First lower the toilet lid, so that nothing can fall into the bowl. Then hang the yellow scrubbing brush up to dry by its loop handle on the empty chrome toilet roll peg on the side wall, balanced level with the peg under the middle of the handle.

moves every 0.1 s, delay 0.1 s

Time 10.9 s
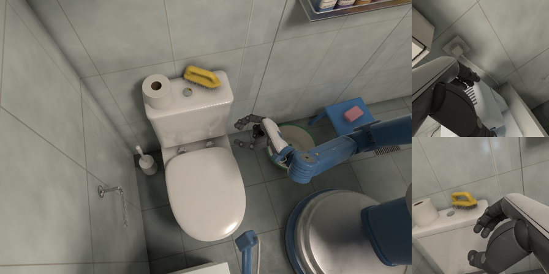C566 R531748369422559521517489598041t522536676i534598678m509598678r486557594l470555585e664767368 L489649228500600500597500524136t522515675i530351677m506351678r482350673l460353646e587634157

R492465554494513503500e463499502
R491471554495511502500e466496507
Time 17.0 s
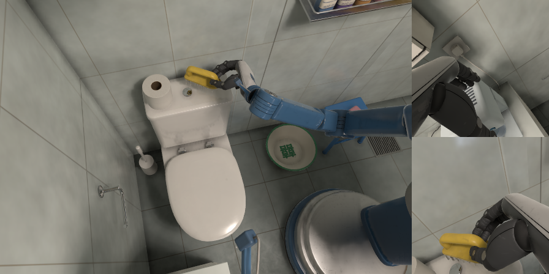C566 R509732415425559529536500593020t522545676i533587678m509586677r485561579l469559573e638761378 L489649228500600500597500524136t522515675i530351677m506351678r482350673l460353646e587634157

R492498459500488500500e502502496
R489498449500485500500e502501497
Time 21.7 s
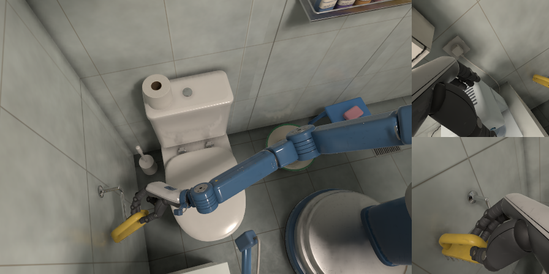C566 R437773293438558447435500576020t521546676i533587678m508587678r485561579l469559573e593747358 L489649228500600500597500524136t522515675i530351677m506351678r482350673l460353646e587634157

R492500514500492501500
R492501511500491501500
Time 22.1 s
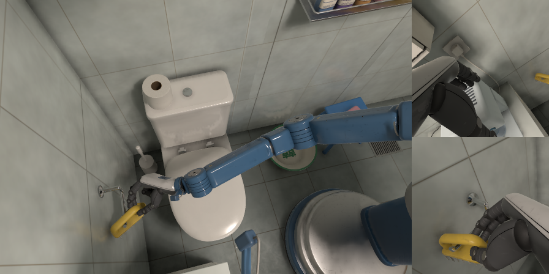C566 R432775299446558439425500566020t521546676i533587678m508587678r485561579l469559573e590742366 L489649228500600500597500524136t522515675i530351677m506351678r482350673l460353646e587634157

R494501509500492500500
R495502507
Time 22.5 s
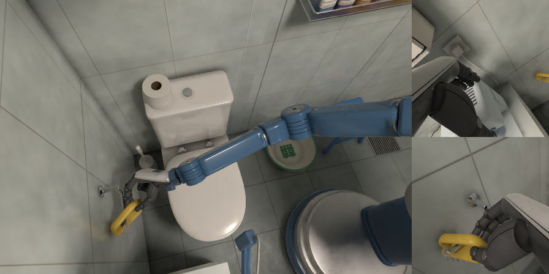C566 R430777302451558435420501560020t521546676i533587678m508587678r485561579l469559573e587737370 L489649228500600500597500524136t522515675i530351677m506351678r482350673l460353646e587634157

hold
hold
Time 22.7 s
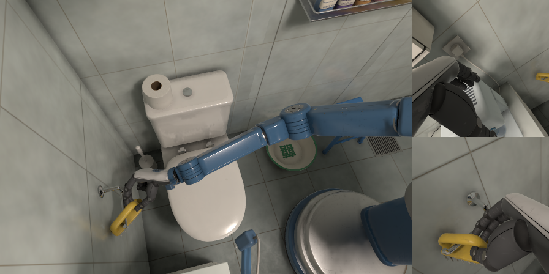C566 R430777302451558435420501560020t520546676i533587678m508587678r485561579l469559573e586737370 L489649228500600500597500524136t522515675i530351677m506351678r482350673l460353646e587634157

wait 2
Rt503526491
R502498499
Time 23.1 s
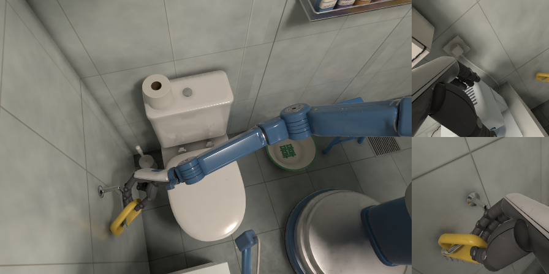C566 R430777302451558435420500560020t521546676i533587678m508587678r485561579l469559573e586737370 L489649228500600500597500524136t522515675i530351677m506351678r482350673l460353646e587634157

hold
hold
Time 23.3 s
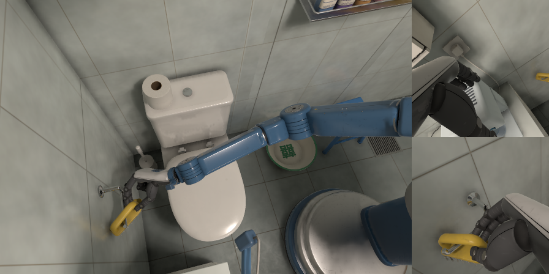C566 R430777302451558435420501560020t521546676i533587678m508587678r485561579l469559573e587737370 L489649228500600500597500524136t522515675i530351677m506351678r482350673l460353646e587634157

hold
R501499499t501513497i499493498m500493498
Rt500501500i500499500m500499500
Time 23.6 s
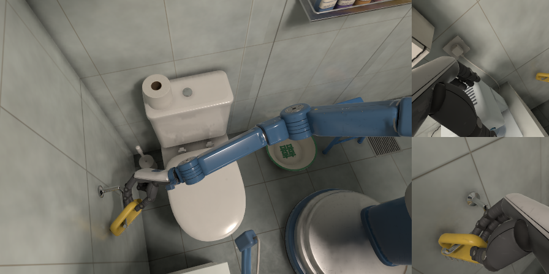C566 R430777302451558435420500560020t521545676i533587678m508587678r485561579l469559573e587737370 L489649228500600500597500524136t522515675i530351677m506351678r482350673l460353646e587634157

Rt500499500i500501500m500501500
hold
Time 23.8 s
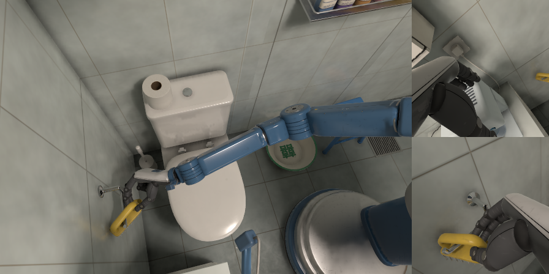C566 R430777302451558435420500560022t521544676i533588678m508588678r485561579l469559573e587737370 L489649228500600500597500524136t522515675i530351677m506351678r482350673l460353646e587634157

Rt500500499i500501499m500501499
Rt500499500i500501500
Rt500496500i500505500m500505500r500500501l500500501
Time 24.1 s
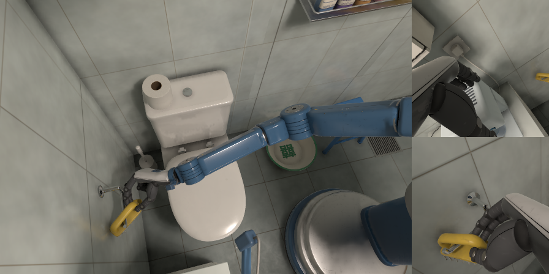C566 R430777302451558435420500560026t520543676i533589678m508589678r485561579l469559573e587737370 L489649228500600500597500524136t522515675i530351677m506351678r482350673l460353646e587634157

Rt501494500i500505500m500507500r500499502l500500504
Rt501496500m500505500r500497508l501497507
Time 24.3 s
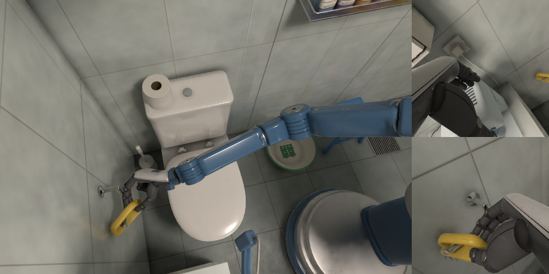C566 R430777302451558435420500560032t521540676i533593678m508593678r486561581l468559574e587737370 L489649228500600500597500524136t522515675i530351677m506351678r482350673l460353646e587634157

Rr500498505l501498504
Rt500500501r501496506l501497506
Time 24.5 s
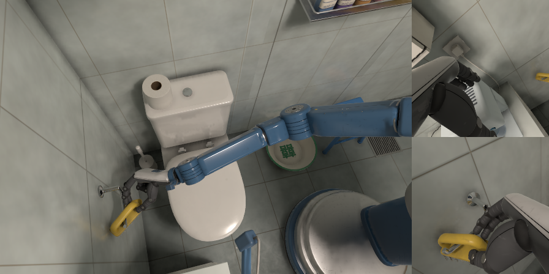C566 R430777302451558435420500560035t521538676i533594677m508595678r486558586l469557579e587737370 L489649228500600500597500524136t522515675i530351677m506351678r482350673l460353646e587634157

Ri501501501r501497505l501499505
Rl501499505
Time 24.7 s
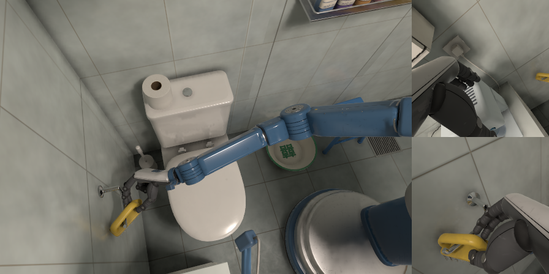C566 R430777302451558435420500560036t521538677i533594678m508595678r486556589l469556582e587737370 L489649228500600500597500524136t522515675i530351677m506351678r482350673l460353646e587634157

Rr500500503
Rr499501502
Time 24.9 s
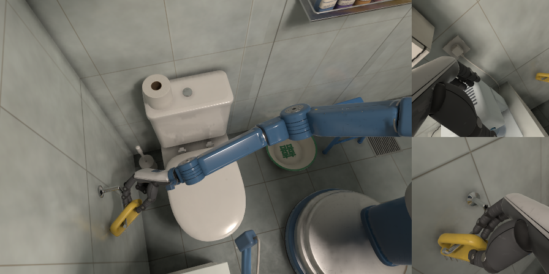C566 R430777302451558435420500560036t521538677i534595678m508595678r486556592l469556584e587737370 L489649228500600500597500524136t522515675i530351677m506351678r482350673l460353646e587634157

Rl500500501
Rr500501502
R501497500r500501502
hold
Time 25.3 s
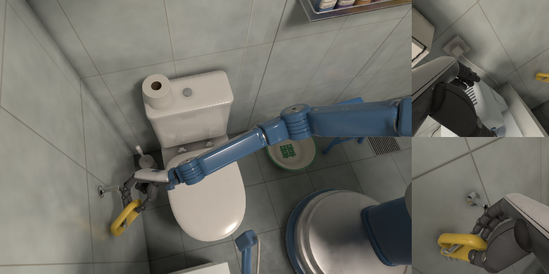C566 R430777302451558435420500560036t521538677i534595678m508595678r486557594l469556585e587737370 L489649228500600500597500524136t522515675i530351677m506351678r482350673l460353646e587634157

hold
hold
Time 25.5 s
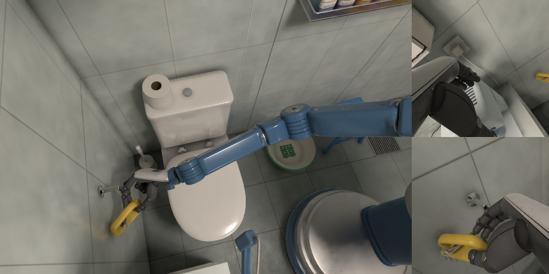C566 R430777302451558435420500560036t521538677i534595678m508595678r486557594l469556585e587737370 L489649228500600500597500524136t522515675i530351677m506351678r482350673l460353646e587634157

R506494504
R510489509
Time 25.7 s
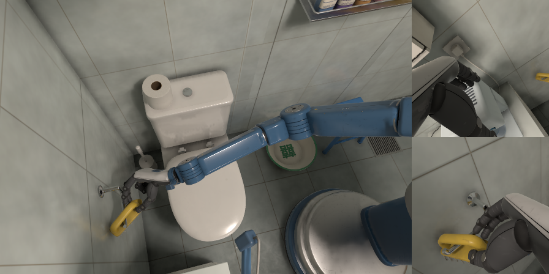C566 R431776304451558435420500561036t521538677i534595678m508595678r486557594l469556585e587737371 L489649228500600500597500524136t522515675i530351677m506351678r482350673l460353646e587634157

R513485514
R515482514
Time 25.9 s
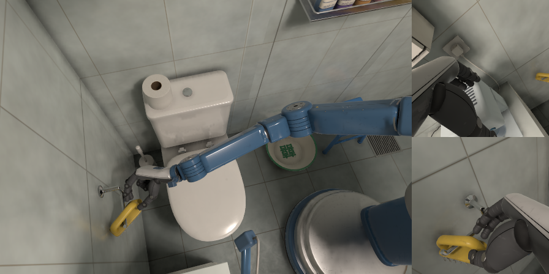C566 R434773307451558435421500561036t521538677i534595678m508595678r486557594l469556585e589737375 L489649228500600500597500524136t522515675i530351677m506351678r482350673l460353646e587634157

R518480515
R520476513e509493525
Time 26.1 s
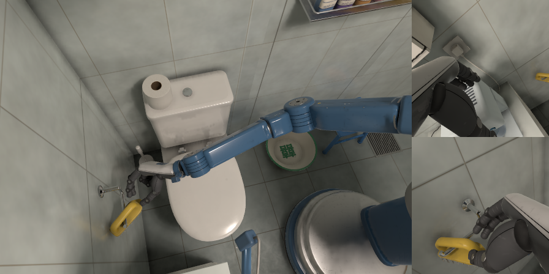C566 R436770309451558435421500561036t521538677i534595678m508595678r486557594l469556585e592737380 L489649228500600500597500524136t522515675i530351677m506351678r482350673l460353646e587634157

R525473513e511491528
R528469514e513490530
